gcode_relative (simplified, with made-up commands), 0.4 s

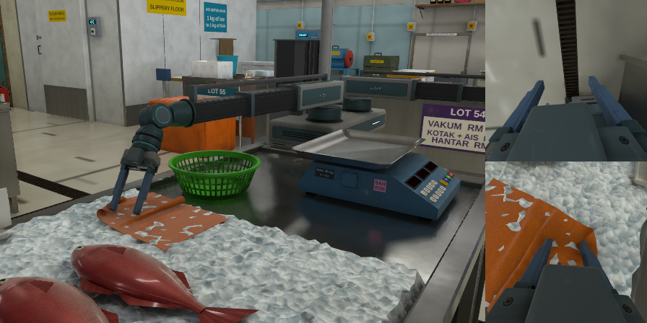R 23 -1145 806, 20 -61 -76, -95 -33 2, 50. L 793 170 751, 0 0 -100, 0 -100 0, 80. Camera 776 -1746 1168, -56 79 -26, 81 58 1

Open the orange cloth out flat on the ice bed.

T1 G91 G1 X-8.9 Y-3.3 Z0.0 A0.2 B-0.4 C0.0 S79.7
T2 G91 G1 X0.0 Y-0.1 Z0.0
